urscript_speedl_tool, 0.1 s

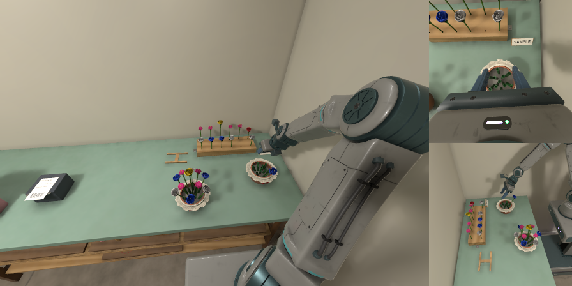R 248 569 579, -9 86 50, 98 0 18, 52. Base. Camera 736, 0 67 75, 100 0 0

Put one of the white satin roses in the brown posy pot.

speedl(in_tool([0.186, -0.003, 0.108, -0.21, -0.20, 0.37]), a=5)
rq_move(133)
set_base([0.000, 0.000, 0.00])
